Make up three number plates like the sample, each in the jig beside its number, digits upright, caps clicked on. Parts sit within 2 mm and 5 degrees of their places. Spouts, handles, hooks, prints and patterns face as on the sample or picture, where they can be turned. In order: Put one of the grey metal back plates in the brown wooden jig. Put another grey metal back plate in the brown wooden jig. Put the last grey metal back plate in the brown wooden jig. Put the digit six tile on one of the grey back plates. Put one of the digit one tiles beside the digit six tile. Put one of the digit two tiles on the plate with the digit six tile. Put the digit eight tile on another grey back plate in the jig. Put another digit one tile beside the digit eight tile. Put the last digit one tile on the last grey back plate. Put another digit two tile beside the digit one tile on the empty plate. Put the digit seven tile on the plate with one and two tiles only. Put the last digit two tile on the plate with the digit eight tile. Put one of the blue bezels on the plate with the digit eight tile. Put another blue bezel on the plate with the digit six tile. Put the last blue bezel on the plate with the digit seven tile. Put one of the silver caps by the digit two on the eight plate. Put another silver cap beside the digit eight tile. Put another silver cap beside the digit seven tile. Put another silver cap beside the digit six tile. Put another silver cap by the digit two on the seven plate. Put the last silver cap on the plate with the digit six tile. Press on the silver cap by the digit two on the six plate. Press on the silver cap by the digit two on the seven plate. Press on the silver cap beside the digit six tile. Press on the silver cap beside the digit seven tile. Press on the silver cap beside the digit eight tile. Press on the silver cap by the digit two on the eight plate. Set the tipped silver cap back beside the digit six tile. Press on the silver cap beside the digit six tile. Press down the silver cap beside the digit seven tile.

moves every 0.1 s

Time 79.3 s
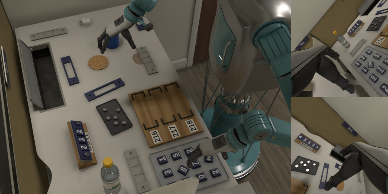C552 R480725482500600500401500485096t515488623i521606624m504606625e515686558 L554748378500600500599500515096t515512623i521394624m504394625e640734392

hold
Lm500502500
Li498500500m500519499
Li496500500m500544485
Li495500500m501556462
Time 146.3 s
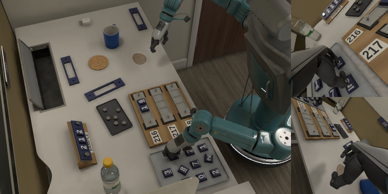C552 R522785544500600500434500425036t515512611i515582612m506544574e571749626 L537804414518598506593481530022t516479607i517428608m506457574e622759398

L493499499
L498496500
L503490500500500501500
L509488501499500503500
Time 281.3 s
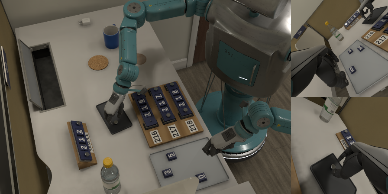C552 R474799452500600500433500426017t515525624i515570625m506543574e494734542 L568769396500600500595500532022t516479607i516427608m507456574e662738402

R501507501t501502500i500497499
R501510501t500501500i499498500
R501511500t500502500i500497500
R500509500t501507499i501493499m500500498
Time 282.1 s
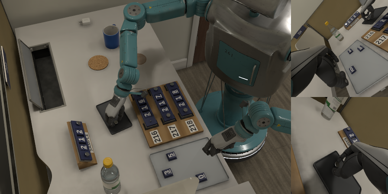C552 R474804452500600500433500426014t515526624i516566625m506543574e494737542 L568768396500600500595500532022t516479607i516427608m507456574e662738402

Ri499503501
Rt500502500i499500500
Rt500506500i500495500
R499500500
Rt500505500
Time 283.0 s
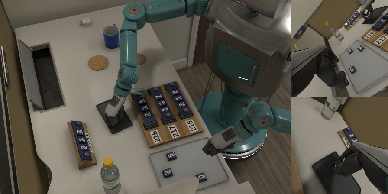C552 R474803452500600500433500426006t515531625i516561626m506543574e494737542 L568769396500600500595500532022t516479607i516427608m507456574e662738402

R501486500t501512496i501490496m500500497
R507474500t501514496i502488496
R515467499i502488496m500500497e498482504
R530470498m500500497e499483500
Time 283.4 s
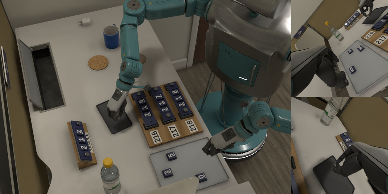C552 R478792452500600500433500426004t515533624i516560625m507544571e494732543 L568769396500600500595500532022t516479607i516427608m507456574e661739402

R545480497m500500497e501488496
R554490496t502513496m500500497e502494491
R555498496500499500500e503498486
R549505496m500500497e504501484
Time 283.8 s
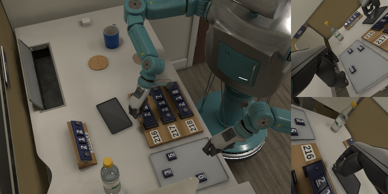C552 R501789451499600500434499425004t515533624i516560625m507544568e494729540 L568769396500600500595500532022t516479607i516427608m507456574e661739402

R541509497e504503485
R526512498m500500497
R512514499
R503509500m500501497
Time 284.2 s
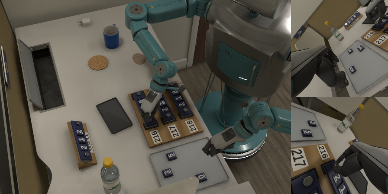C552 R510793450500600500434500425004t515533624i516560625m507544565e496731534 L568769396500600500595500532022t516479607i516427608m507456574e661739402

R501503500
hold
hold
R500502500
R501504501
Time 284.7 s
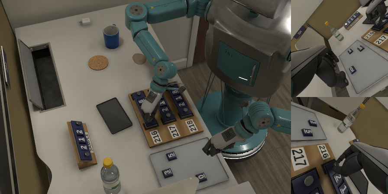C552 R510794450500600500434500425005t515533624i516560625m507545563e496732534 L568768396500600500595500532022t516479607i516427608m507456574e662739402

R501505501
R500505500
R500505500
R500504500
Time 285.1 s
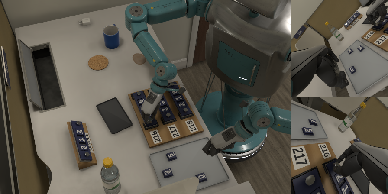C552 R510796450500600500434500425004t515533624i516560625m507545563e496733534 L568768396500600500595500532022t516479607i516427608m507456574e662739402

R500502500
hold
hold
R500500500t501506498i501494498
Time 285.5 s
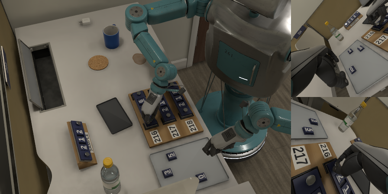C552 R511796450500600500434500425004t515533624i516560625m507545563e496733534 L568769396500600500595500532022t516479607i516427608m507456574e662739402

Rt500501500i500500501
R500499500t500499500i500501500
Rt500498500i500501500
R500499500t500498500i500501499
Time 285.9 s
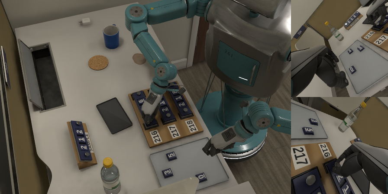C552 R511796450500600500434500425007t515532624i516563626m507545563e496733534 L568769396500600500595500532022t516479607i516427608m507456574e662739402

R500497500t500497500i500502500
R500492500t500493500i500508499m500499504
R500487500i499507500
R500485500i499505500m500500506
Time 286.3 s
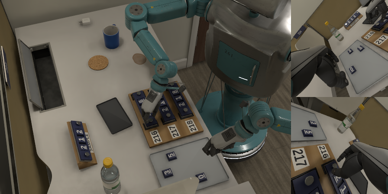C552 R511792450500600500434500425016t515525624i515569625m507544566e496732534 L568768396500600500595500532022t516479607i516427608m507456574e662739402

R499485500m500500506
R499490500m500500506
Rm500500502
Rm499500502
Rm499500502
hold
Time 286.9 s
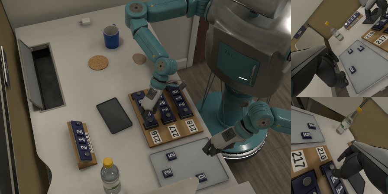C552 R510789450500600500434500425018t515524624i515570626m506544573e496730535 L568769396500600500595500532022t516479607i516427608m507456574e662739402

Rt515505501i500511500m500498506
Rt540525492i500535496m499512533
Rt551545477i507559483m497555552
Rt537560461i510558474m498600529
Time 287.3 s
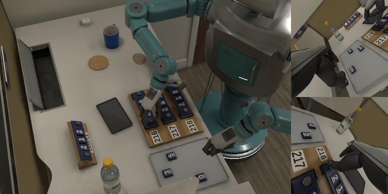C552 R510789450500600500434500425020t552544619i516603623m505554607e496730535 L568769396500600500595500532022t516479607i516427608m507456574e662739402

Rt503561454i508534481m500599496
Rt487541469i506514489
Rt490517487i503506494m501513491
Rt496501501i499494506m500493505
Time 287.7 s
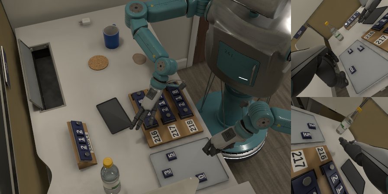C552 R510789450500600500434500425028t559602576i525639602m505650606e496730535 L568769396500600500595500532022t516479607i516427608m507456574e662739402

Rt498486510i492464523m499454520
Rt489472513i491429527m500412500
Rt477460507i495420515m502408464
Rt468457495i499445503m502441454
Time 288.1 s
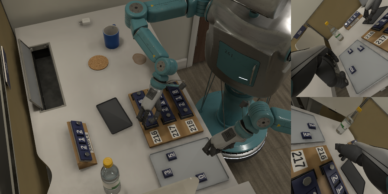C552 R510789450500600500434500425000t547578589i516578629m504563612e496730535 L568769396500600500595500532022t516479607i516427608m507456574e662739402

hold
Rt485481494i500494499m501497490
Rt493495497i500496499m500499494
Rt497498498i500496499m500500495
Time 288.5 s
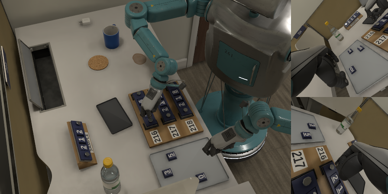C552 R510789450500600500434500425000t523547581i517553626m506544578e496730535 L568769396500600500595500532022t516479607i516427608m507456574e662739402

R501502501498500502500t498498499i500495499m500500496
R501503502496500504500i500497499
R501505504494500505500t499498500i500498499e498503506
R501506504492500506500e498504507
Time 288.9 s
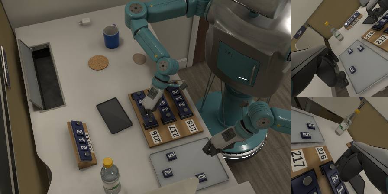C552 R510790451495600495434493425000t521545580i517548625m506544575e495731536 L568769396500600500595500532022t516479607i516427608m507456574e661739402

R502505503493500506500
R501503502495500504500i500499500
R500502501i500498500
R500501501i500499500
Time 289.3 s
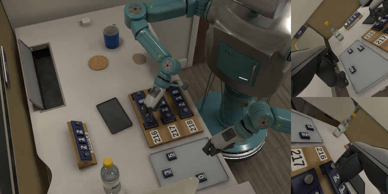C552 R511792451489599487435483426000t521544580i517547624m506544575e495733538 L568769396500600500595500532022t516479607i516427608m507456574e662739402

Ri500501500
hold
R500501500i500501500
R500503499500501501500
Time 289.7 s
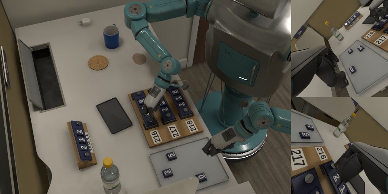C552 R511792451489599487435483426000t521544580i518546624m506544575e495733538 L568769396500600500595500532022t516479607i516427608m507456574e662739402

R500505499i500502501
R500506500i500502501
R500506501
R500507503
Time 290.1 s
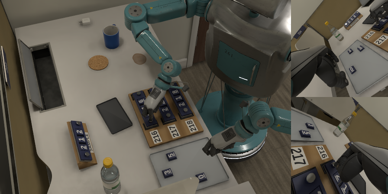C552 R511794451488598487434482427000t521544580i518547624m506544575e495734537 L568768396500600500595500532022t516479607i516427608m507456574e662739402

R499508504i499501500
R499511505
R499513506
R498514507
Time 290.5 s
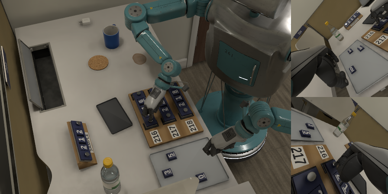C552 R511794452488598485435481427000t521544580i517547624m506544575e495735538 L568768396500600500595500532022t516479607i516427608m507456574e662739402

R498516508
R498518509
R497519509i500501500
hold
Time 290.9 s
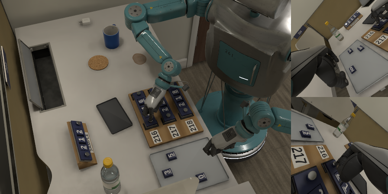C552 R511795452487598483435479427000t521544580i517548625m506544575e495736539 L569768396500600500595500532022t516479607i516427608m507456574e662739402

R497517507
R498513504i499501500
R499507500
R499502498
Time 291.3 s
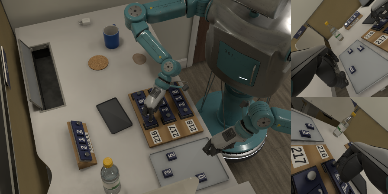C552 R511794452488598485435481427000t521544580i517547624m506544575e495736539 L568769396500600500595500532022t516479607i516427608m507456574e661739402

R500497497e501493495
R500494498i499502500
R501492499i499502500
R504492501i500501500
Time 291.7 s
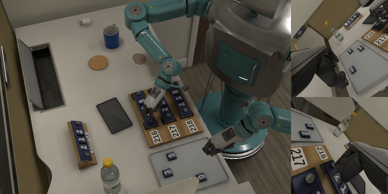C552 R511793451488598487434482427000t521544580i517546624m506544575e495733537 L568768396500600500595500532022t516479607i516427608m507456574e661739402

R509491503i500501500
R522493507i500501500
R533496511i500501500
R536499512e504500486
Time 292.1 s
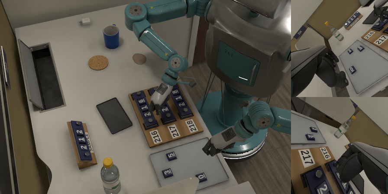C552 R519790454488598487434482427000t521544580i518545623m506544575e496733535 L568768396500600500595500532022t516479607i516427608m507456574e662739402

R532501510i500501500e505500484
R522505507
R512508504
R505506502i500501500
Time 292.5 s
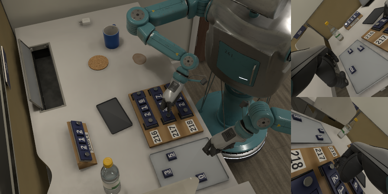C552 R529791457488598487434482427000t521543580i518545623m506544575e497734530 L568768396500600500595500532022t516479607i516427608m507456574e661739402

R502502500500499500500
hold
hold
R498504499
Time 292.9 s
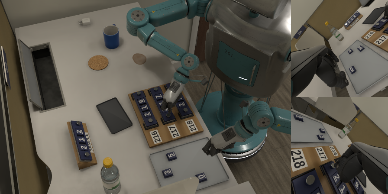C552 R530792457488598487435482426000t521543580i518544623m506544575e497734530 L568768396500600500595500532022t516479607i516427608m507456574e661739402

R496507498500500499500
R497507499
R499506500
R500506502
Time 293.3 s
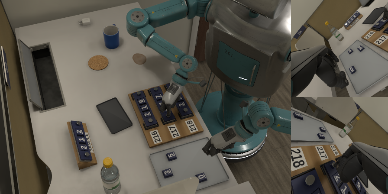C552 R529794457489598487435483426000t521543580i518544623m506544575e497736531 L568768396500600500595500532022t516479607i516427608m507456574e662739402

R499508504i500501500
R499510505
R499513506i499502501
R499515507
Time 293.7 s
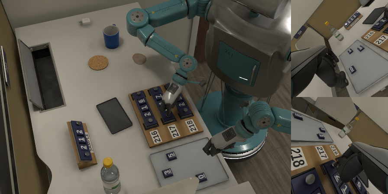C552 R529794457489598485435481426000t521543580i518545623m506544575e497737532 L568768396500600500595500532022t516479607i516427608m507456574e662739402

R498517508503500500500i499503501
R497519509i499504501
R497520509i499504501
Ri498505502
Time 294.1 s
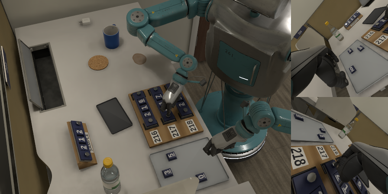C552 R529795458488598483436480426000t521544580i518547624m506544575e497738532 L569768396500600500595500532022t516479607i516427608m507456574e662739402

R496518506
R497513503e501500497
R497508500i499503501e502497494
R498504498
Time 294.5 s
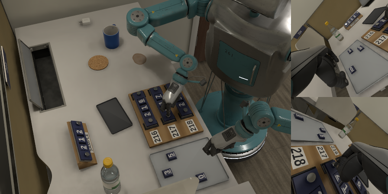C552 R529794458489598485435481426000t521544580i517548624m506544575e497736532 L568769396500600500595500532022t516479607i516427608m507456574e661739402

R498499497
R499496497i499503501
R499493498
R498491502500497500500i500498499
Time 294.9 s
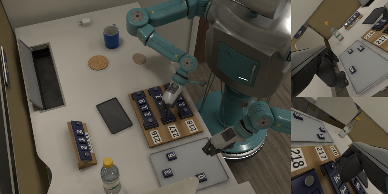C552 R529793457489599487435483426000t521544580i517550625m506544575e497735530 L568768396500600500595500532022t516479607i516427608m507456574e661739402

R494491505500492500500
R488494510500484500500
R483497515500477500500i500499500e488490552
R480499519500473500500e491489560
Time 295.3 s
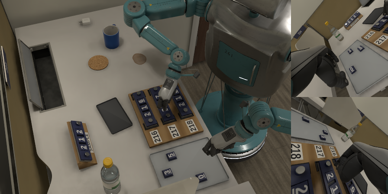C552 R524790461491599485453483414000t521544580i517548625m506544575e493732545 L568768396500600500595500532022t516479607i516427608m507456574e662739402

R479500520500471500500
R479500519501470499500
R480500518501471499500
R483499515499476500500e504484528
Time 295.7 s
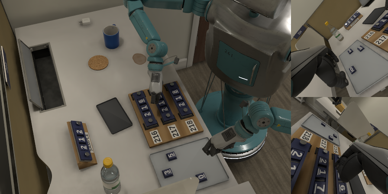C552 R516790469499599484492484402000t521544580i517547624m506544575e493727567 L568768396500600500595500532022t516479607i516427608m507456574e662739402

R486499512499480500500e504481513
R488499510500483500500e503484508
R487499509500484500500e502496507
R487500510500483500500e501511510
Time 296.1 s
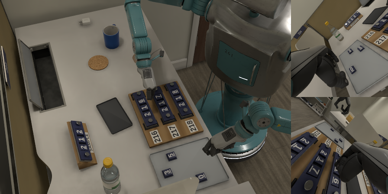C552 R510789474503599483518483403000t521544580i517547624m506544575e494722572 L568768396500600500595500532022t516479607i516427608m507456574e662739402

R488501511500482500500e500519509
R487500513500480500500e500520506
R484500515501476500500
R482499517500473500500
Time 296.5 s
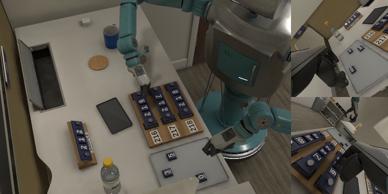C552 R504789479508599485546484413000t521544580i517547624m506544575e494729575 L568768396500600500595500532022t516479607i516427608m507456574e661739402

R482501516500473500500
R484503513500476500500
R489506509500483500500
R494507506500491500500
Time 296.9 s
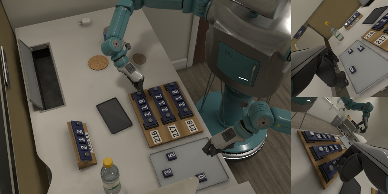C552 R498791485513598488572483433000t521544580i517547624m506544575e493732570 L568769396500600500595500532022t516479607i516427608m507456574e661739402

R498505502500496500500
R500502500
hold
hold
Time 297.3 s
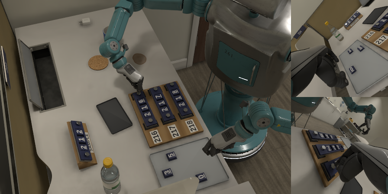C552 R497792486513598488574482435000t521544580i517547624m506544575e493733569 L568768396500600500595500532022t516479607i516427608m507456574e661739402

R499503501
R498506502500501501500
R498507501
R499506500
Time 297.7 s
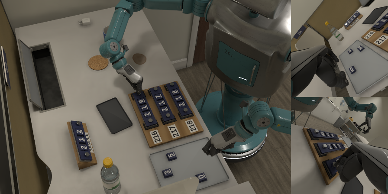C552 R496794486512599488574483435000t521544580i517547624m506544575e493734570 L568768396500600500595500532022t516479607i516427608m507456574e661739402

R497507500
R495508500i500501500
R494511501501500500500
R493514501
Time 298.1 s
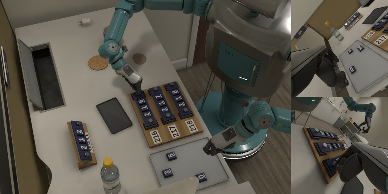C552 R496794486513598488574482435000t521544580i518547624m506544575e493734569 L568768396500600500595500532022t516479607i516427608m507456574e662739402

R492515501i499502501
R493517501
R496518502i499505502
R497508500i500502501
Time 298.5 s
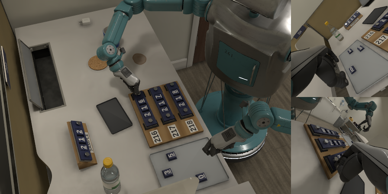C552 R493797486513598488574483435000t521544580i517546624m506544575e493736567 L568769396500600500595500532022t516479607i516427608m507456574e661739402

Ri500503501
R500507501
R504502501i499503501e500496502
R507496501e500493503
